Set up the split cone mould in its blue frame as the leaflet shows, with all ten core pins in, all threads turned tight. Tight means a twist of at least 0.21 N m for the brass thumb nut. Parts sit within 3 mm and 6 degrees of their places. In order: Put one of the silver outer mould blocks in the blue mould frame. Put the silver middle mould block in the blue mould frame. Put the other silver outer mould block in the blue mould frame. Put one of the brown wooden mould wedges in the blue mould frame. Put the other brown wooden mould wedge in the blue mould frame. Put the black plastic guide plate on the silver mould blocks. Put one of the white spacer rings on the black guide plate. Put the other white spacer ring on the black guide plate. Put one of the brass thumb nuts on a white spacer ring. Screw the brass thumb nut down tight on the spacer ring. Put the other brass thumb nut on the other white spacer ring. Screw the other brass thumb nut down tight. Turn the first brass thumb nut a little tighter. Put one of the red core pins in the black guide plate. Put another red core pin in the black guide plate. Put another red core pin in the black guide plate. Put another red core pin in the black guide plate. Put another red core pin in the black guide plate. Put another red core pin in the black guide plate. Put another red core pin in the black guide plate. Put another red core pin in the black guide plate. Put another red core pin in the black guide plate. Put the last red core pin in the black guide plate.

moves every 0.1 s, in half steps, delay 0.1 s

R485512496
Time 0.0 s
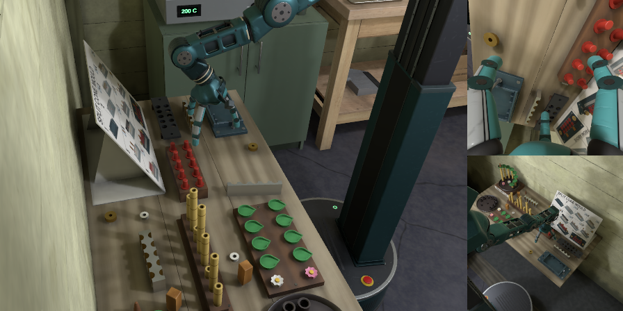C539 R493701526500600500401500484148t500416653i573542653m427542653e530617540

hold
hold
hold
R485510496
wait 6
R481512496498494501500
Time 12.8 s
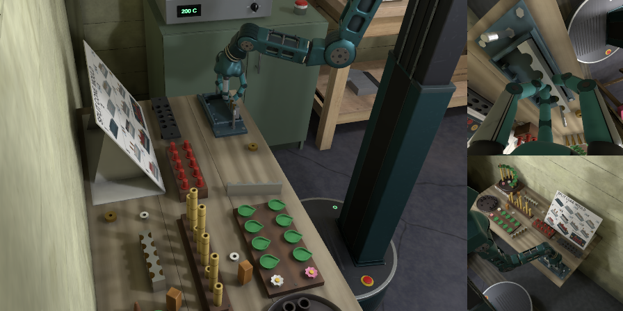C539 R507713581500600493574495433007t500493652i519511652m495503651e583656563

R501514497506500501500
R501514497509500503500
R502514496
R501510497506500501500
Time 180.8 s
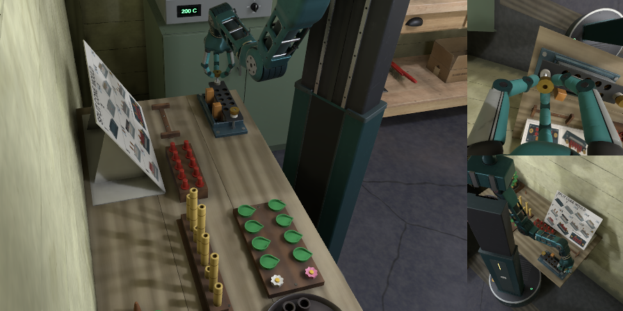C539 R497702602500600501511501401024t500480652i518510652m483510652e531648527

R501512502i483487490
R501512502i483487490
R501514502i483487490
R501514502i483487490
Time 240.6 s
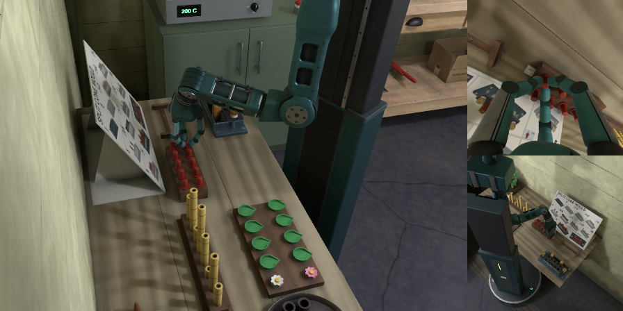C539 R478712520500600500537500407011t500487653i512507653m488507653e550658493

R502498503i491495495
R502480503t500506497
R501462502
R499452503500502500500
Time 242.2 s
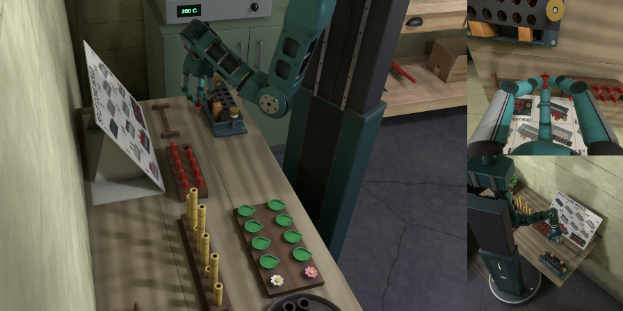C539 R486692552499600499482499402009t500487652i511506653m489507652e536656503

R521490573502536499500i492495495
R520490571502534499500
R520490571502534499500
R520490571500536500500
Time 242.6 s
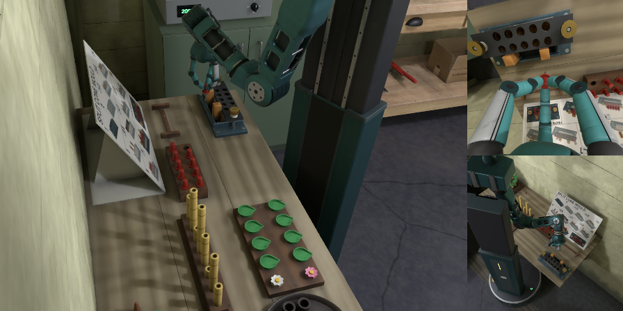C539 R491690568500600500456500410009t500487652i511506652m489507652e530653512

R523490572500536500500
R524490573502536499500
R520494571500536500500
R517514559501528502500
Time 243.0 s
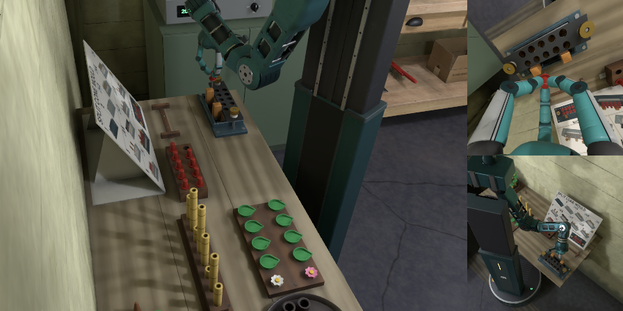C539 R495687583500600500433500426009t500487652i511506652m489507652e525647525

R514534544503520501500
R509540523502512499500
R503532508t500507496i491494495m509495495
R501520502t500506497i492495496m508496496
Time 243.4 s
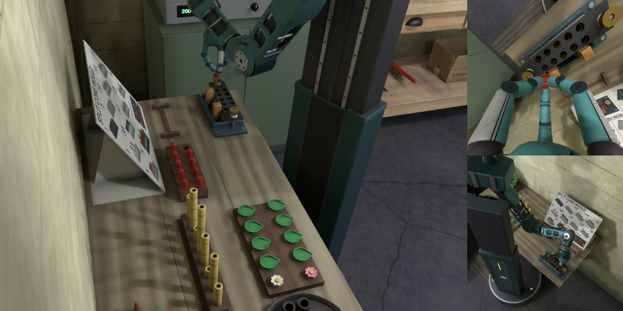C539 R497694591500600500424500436009t500487652i511506652m489507652e524646528

Rm507496496
hold
hold
R503518501
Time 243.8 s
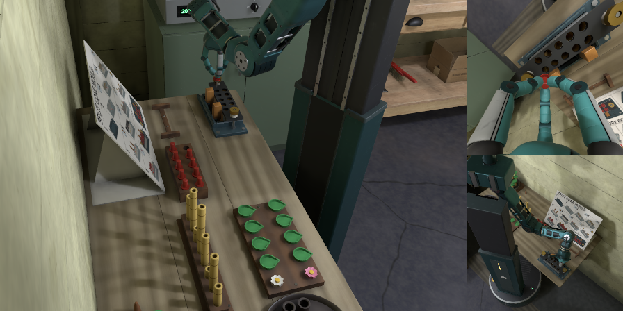C539 R497695591500600500424500435009t500487652i511506652m489507652e524646528

R503536501
R503540501
R501534502
R501528502
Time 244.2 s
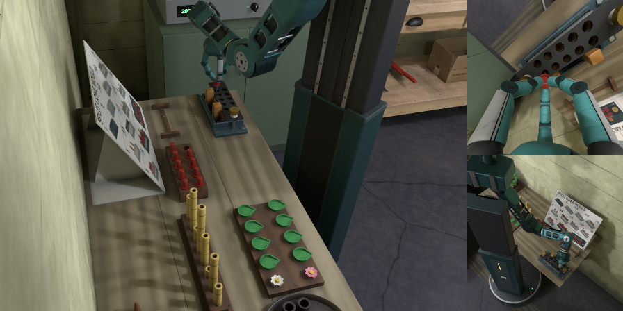C539 R498702591500600500424500435009t500487652i511506652m489507652e524646528

R501520502
R501514502
R501510502
R501506502
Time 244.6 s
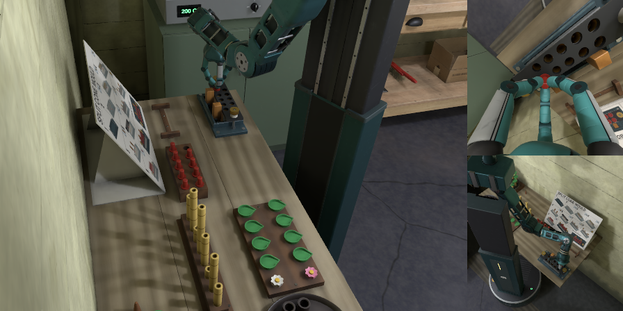C539 R497706591500600500424500435009t500487652i511506652m489507652e524646528

hold
R501504502498502501500
hold
R502502503500500500500
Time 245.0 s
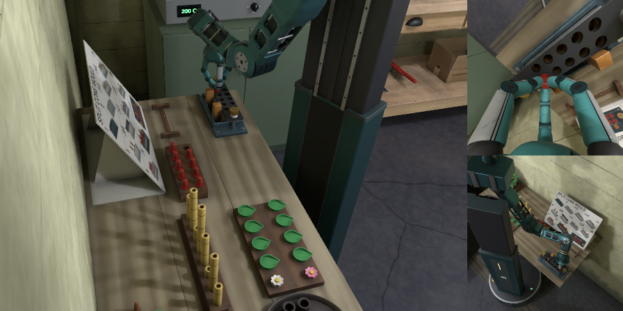C539 R497706591499600500423499436009t500487652i511506652m489507652e524646528

Rt500504498i494496497m505497497
Rt500501499i498499499m502499499
Rt500499500i501500500m499500500
Rt500499500i501501500
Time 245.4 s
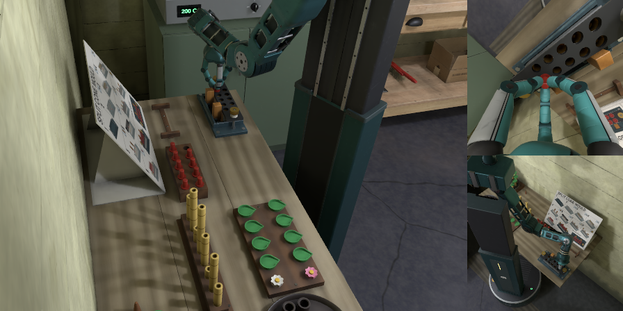C539 R497706591500600500423500436010t500486652i511507653m488507652e524646528

Rt500498500i502501500m498501500
Rt500498500i502501500m498501500
Rt500497500i502501500m497501500
Rt500498500m499501500
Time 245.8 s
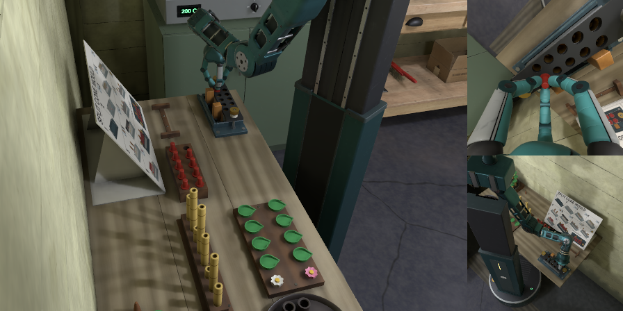C539 R497706591500600500423500436015t500484652i514508653m486508652e524646528

Ri502501500
Rt500499500m499500500
R503500501
R501486502
R500470500
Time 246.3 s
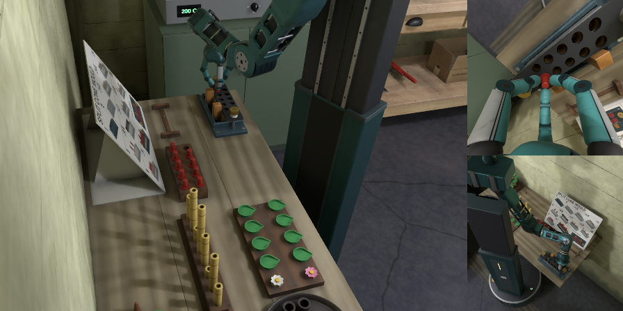C539 R498705591500600500423500436019t500482652i516509653m485509652e524646528

R497462495500498500500
R495464482500492500500
R483476454500484500500
R472492425498476501500
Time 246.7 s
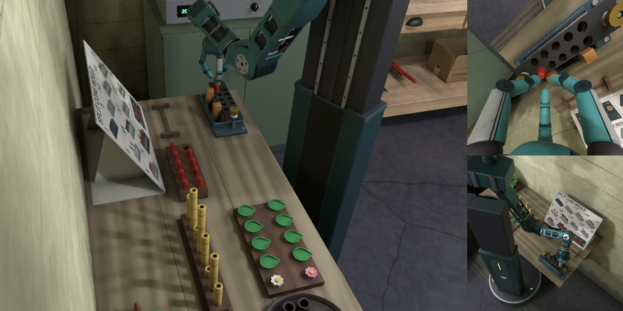C539 R495697586500600500428500431020t500482652i516509653m485509652e525648524

R467502411500472500500
R465506407500470500500
R465506410498470501500
R466504412498470501500
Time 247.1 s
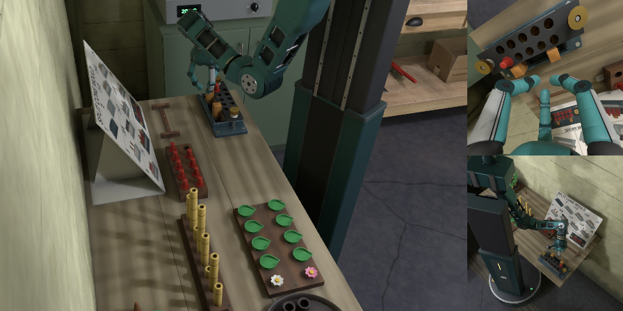C539 R487697566499600501445500417020t500482652i516509653m485509652e529653511

R466504409499468498500
R466506409499468498500
R465506410498470501500
R466504409498470501500
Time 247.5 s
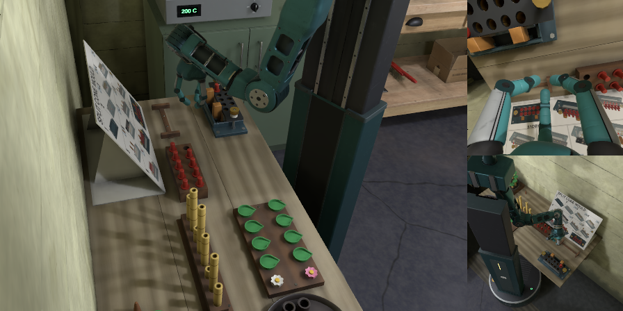C539 R479698545500600501466501406020t500482652i516509653m485509652e532655501

R466504409498470501500
R465506410498470501500
R468506415497472499500
R472508425497478499500
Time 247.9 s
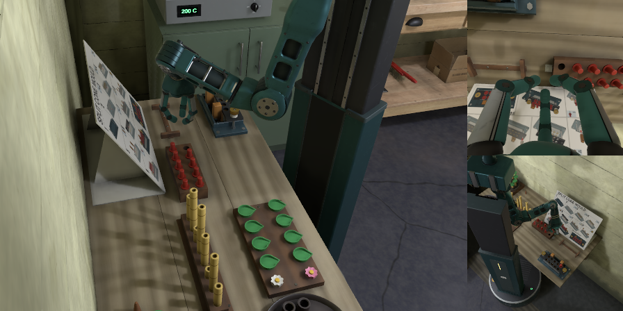C539 R471698525500600501488501401020t500482652i516509653m485509652e534656496

R480520450498484501500
R490534475498490501500
R499542491
R500544500
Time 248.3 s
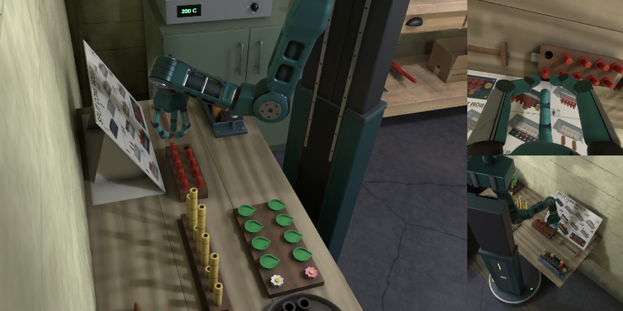C539 R468705517500600500497500400020t500482652i516509653m484509652e534656494

R501538502
R502530503
R501520502
R501514502
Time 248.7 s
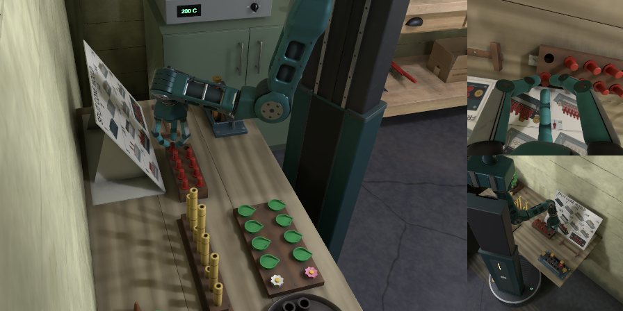C539 R468711517500600500496500400020t500482652i516509653m484509652e535656494

hold
hold
hold
Rt500505500i495497499m504498500
hold
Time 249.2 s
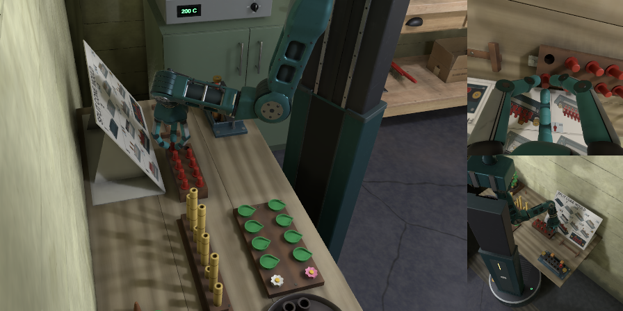C539 R468712517500600500496500400018t500483652i515508653m485509652e535656494

Rt500505500i495497500m504498500
Rt500505500i496498500m504498500
Rt500501499i499499499m502499499
Rt500504497i494497496m506497496
Rt500507496i490494494m510494494
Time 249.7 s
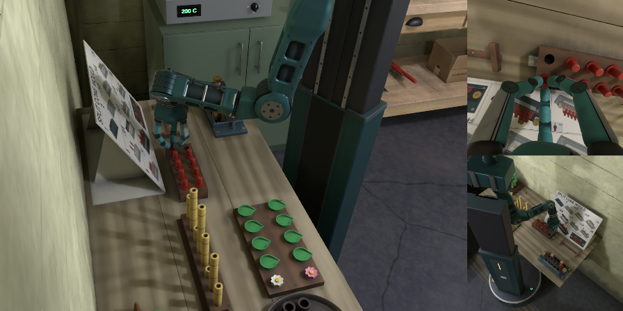C539 R468712517500600500496500400010t500487652i511507652m488507652e535656494

Ri491495495m509495495
R501490502t500505498i493496497m506496497
R502472503
R502458503
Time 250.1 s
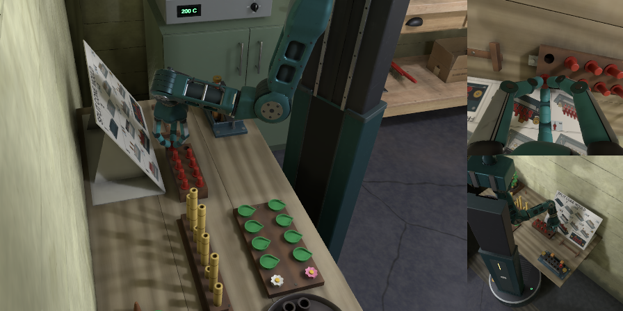C539 R468709517500600500496500400009t500487652i511506652m488507652e535656494

R502450503i493496496
R502454506500504500500
R506464513500506500500
R515474529500510500500
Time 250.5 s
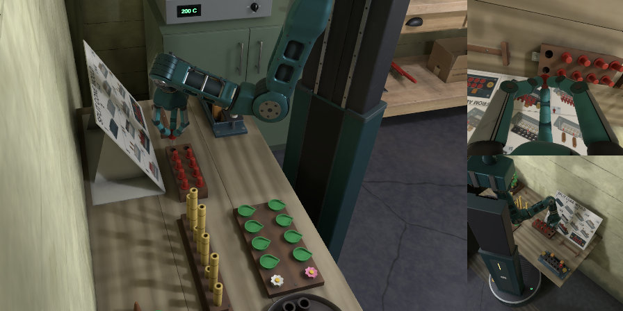C539 R469699519500600500494500400009t500487652i511506652m488507652e533656495

R525482551500514500500
R533488569500520500500
R539492585500526500500
R542492592500530500500
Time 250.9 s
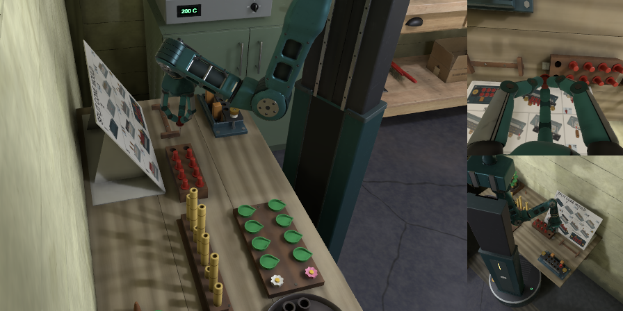C539 R475696533500600500479500402009t500487652i511506652m488507652e534656498

R545492593502530499500t500506497i492495496m508495496
R545492593502530499500t500507497i491495495m509495495
R543490594500532500500t500508496i490494494m510494494
R544492591500530500500
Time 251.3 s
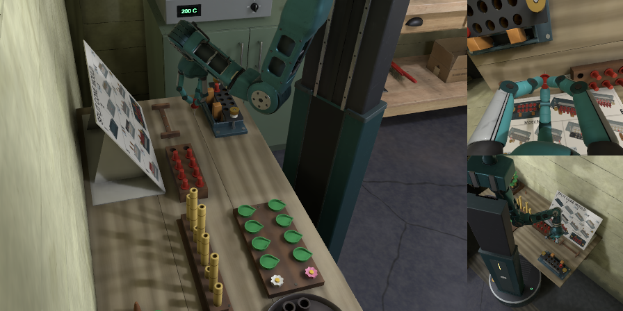C539 R485693553499600499456499410009t500487652i511506652m489507652e532655504

R544492591502530499500
R545492593502530499500m509494495
R545490593502530499500
R541494584502526499500
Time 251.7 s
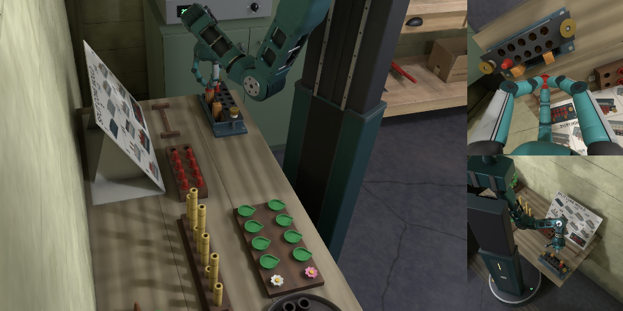C539 R494691573500600500437500422009t500487652i510506652m489507652e528652515

R533500569502520499500
R523508550500514500500
R513520525500508500500
R507520510
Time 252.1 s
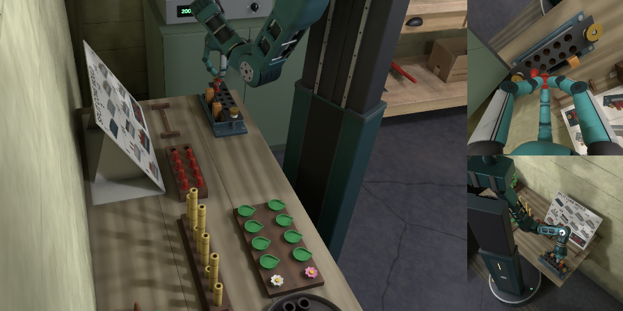C539 R499693584500600499428499430009t500487652i510506652m489507652e527649522

R502512503
hold
hold
hold
hold
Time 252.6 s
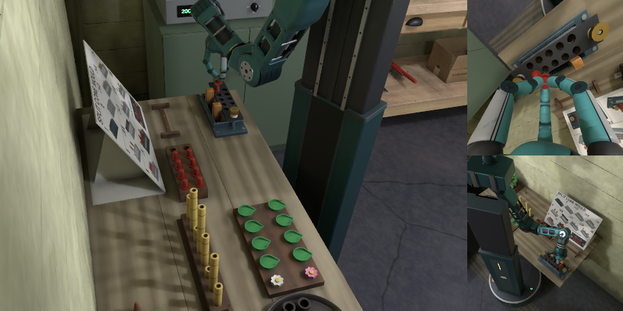C539 R499694585500600500428500430009t500487652i510506652m489507652e527649522

hold
R502502499
hold
hold
R501502502500502500500
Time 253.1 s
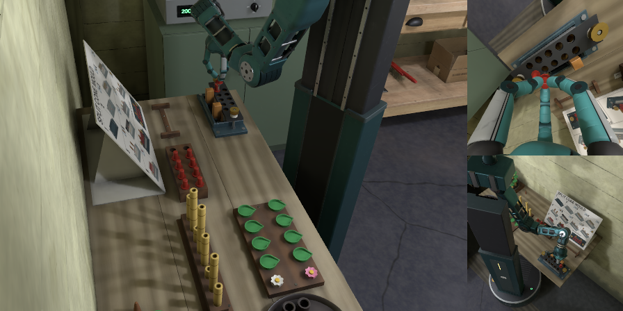C539 R499694584500600500428500430009t500487652i510506652m489507652e527649522

hold
R501506502500500500500
R503520501
R504532499
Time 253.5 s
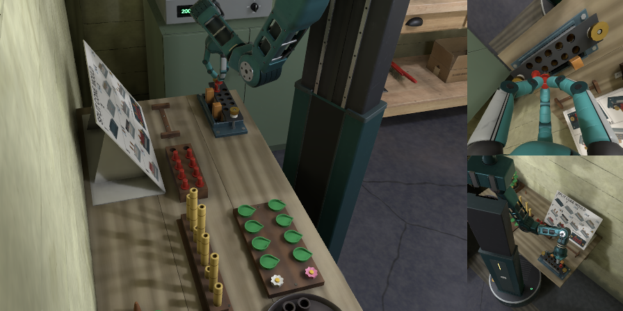C539 R499695584500600500428500431009t500487652i510506652m489507652e528650522

R504536502
R504534502
R501528502
R501520502
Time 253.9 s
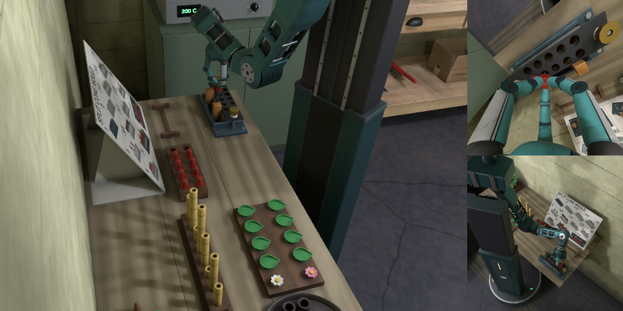C539 R500702584500600500428500431009t500487652i510506652m489507652e528650521

R501514502
R501510502
R501508502
hold
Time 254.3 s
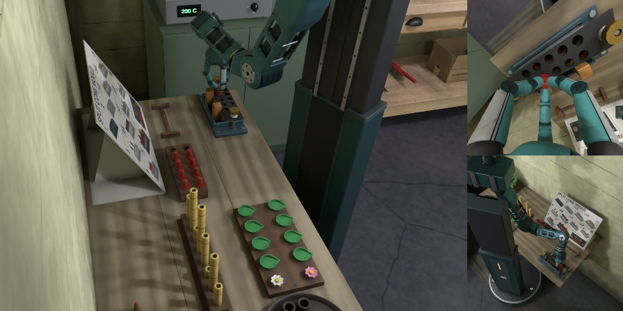C539 R500705584500600500428500431009t500487652i510506652m489507652e528650521

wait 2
Rt500504498i495497497m505497497
Rt500501500i499500500m501500500
Rt500499500i501500500m499500500
Rt500498500i501501500m499501500
Rt500498499i502501499m498501499
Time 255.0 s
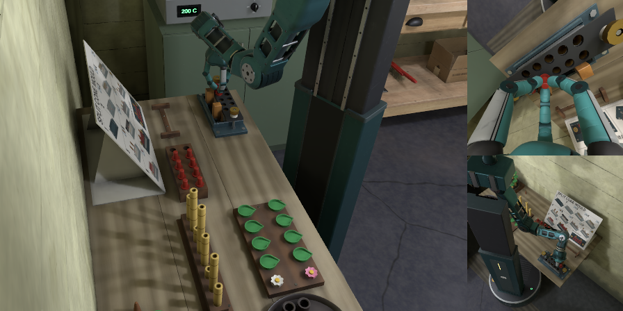C539 R500705584500600500428500431012t500486652i512507652m487507652e528650521

Rt500497500i502501500m498501500
Rt500498500i502501500m498501500
Rt500498500i502501500
R503492501t500499500i502501500
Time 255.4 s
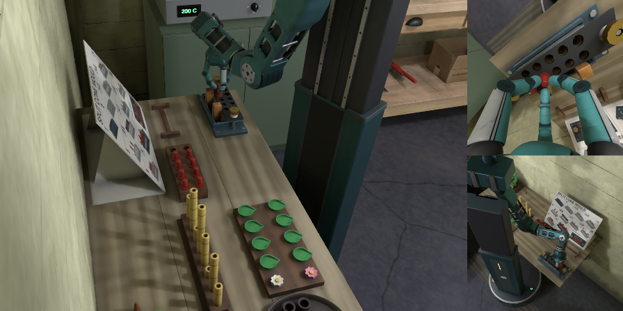C539 R500705584500600500428500431017t500483652i514508652m485509652e528650521

R503472501500498500500
R498464487500492500500
R490468461500484500500t500499500
R484480435500476500500m499500500
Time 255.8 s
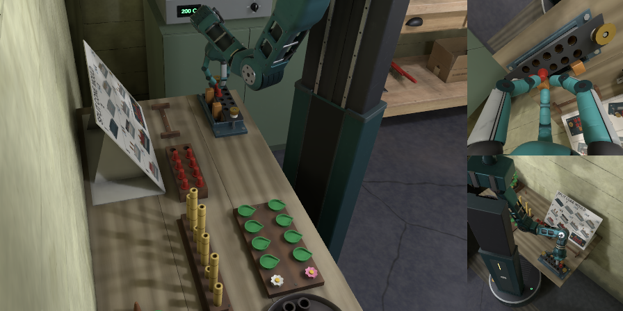C539 R499698580500600500433500426019t500482652i515509652m485509652e529651518

R481494423500468500500
R482502418498466501500
R482506418498466501500
R480506419500466500500
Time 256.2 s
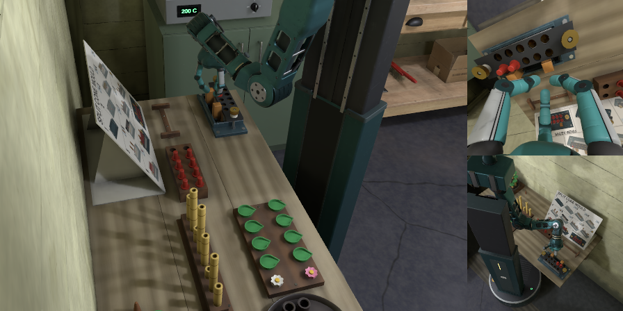C539 R494697562500600501453501412020t500482652i515509652m484509652e535655505

R480506419500466500500
R480506419497464499500
R480506419497464499500
R480504419498466501500
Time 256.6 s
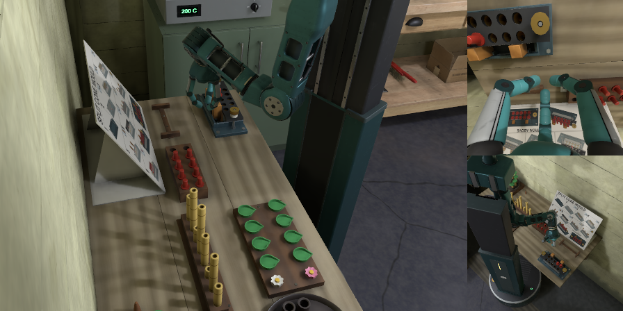C539 R489698544501600501479501402020t500482652i515509652m484509652e542657497

R481504420498466501500
R481506420498466501500
R480506419498466501500
R480504419498466501500
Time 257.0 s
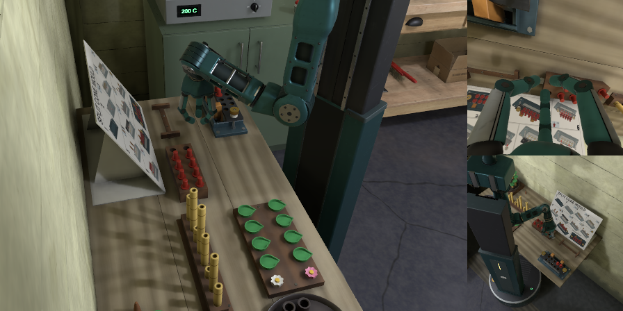C539 R484698525500600501505501400020t500482652i515509652m484509652e549658493

R482506422497470499500
R487514439497478499500
R492528464498484501500
R496540483
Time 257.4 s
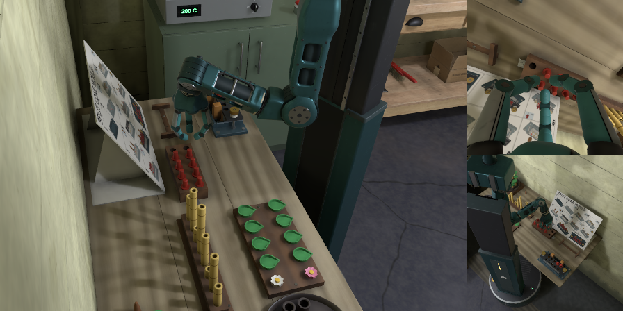C539 R481701511500600501523501403020t500482652i515509652m484509652e551658493

R499544496498498501500
R501542502
R502534503
R502524503
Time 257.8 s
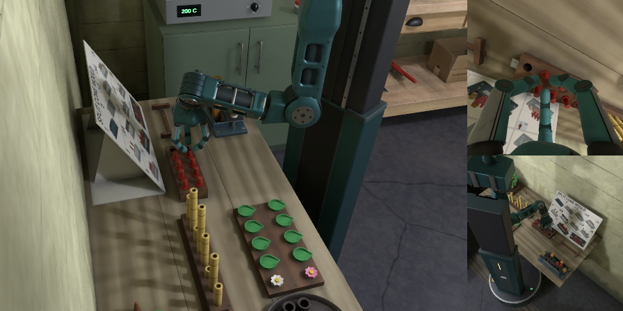C539 R481710511500600500524500403020t500482652i515509652m484509652e552657493

R501518502
R501510502
hold
R502502503
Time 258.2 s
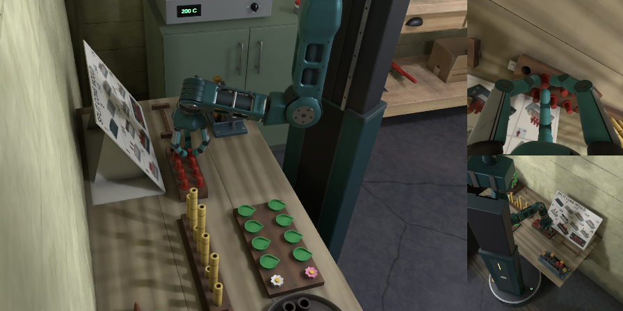C539 R481712511500600500524500403020t500482652i515509652m484509652e553657493

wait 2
Rt500504500i497498500m503498500
hold
Rt500504500i496498500m503498500
Rt500504500i496498500m504498500
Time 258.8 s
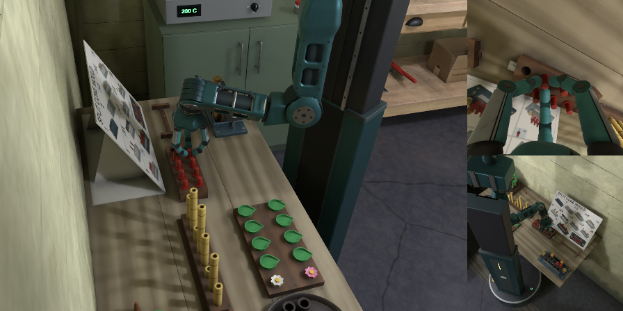C539 R481712511500600500524500403013t500485652i513507652m487508652e553657493

Rt500504500i496498500
Rt500500499i499499500m501500500
Rt500503498i495497497m505497497
R501502502t500506496i491495494m509495494
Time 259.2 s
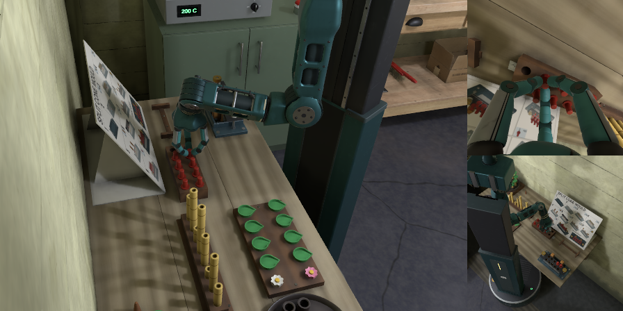C539 R481712511500600500524500403011t500486652i511507653m488507652e553657493

Rt500508496i490494493m510494493
Ri490494494m509494494
R501490502i491495495m509495495
R501472502
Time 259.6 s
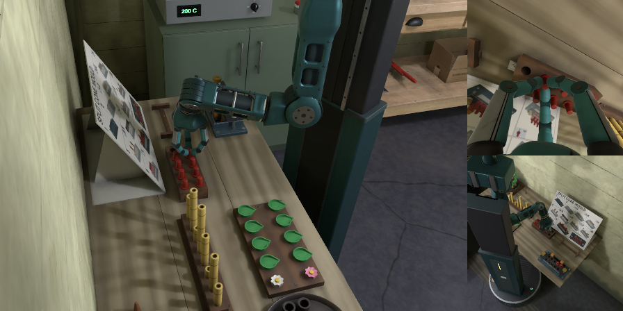C539 R481711511500600500524500403009t500487651i510506651m489506651e553657493

R501458502
R502450503500502500500
R504452509500506500500
R508460519500510500500
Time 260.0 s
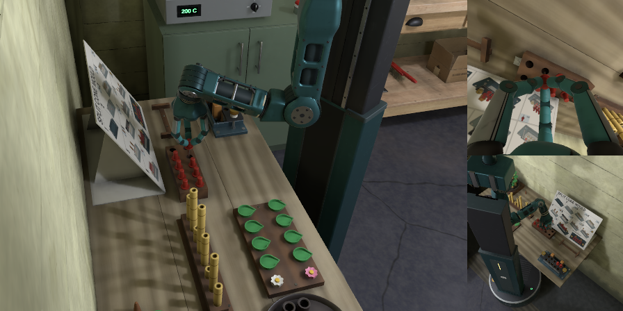C539 R481701511499600500522501402009t500487651i510506651m489506651e551658493

R513472537500516500500
R519482560500524500500
R522488574499530498500
R526488579499532498500
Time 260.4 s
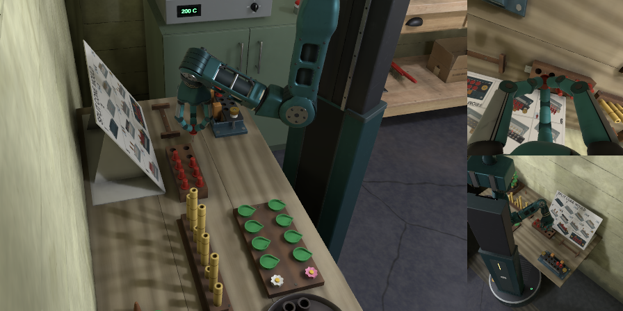C539 R484696523500600500505500400009t500487651i510506651m489506651e549658493

R526488579502534499500
R525490578502534499500
R525490578502534499500
R526488579502534499500
